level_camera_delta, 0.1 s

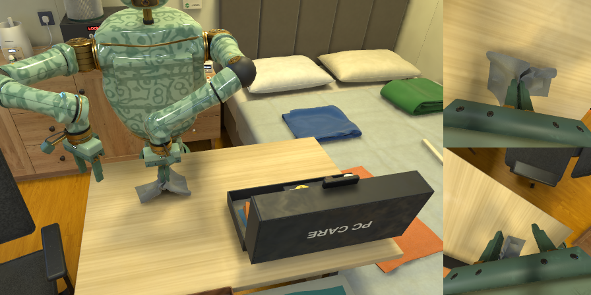R -373 633 737, 0 100 0, -84 0 55, 60. L -187 750 846, 0 100 -1, -97 0 -25, 4. Base. Camera 811, 0 59 81, 100 0 0

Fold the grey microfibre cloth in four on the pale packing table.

R500500500 L501481500500498500496 B500500500
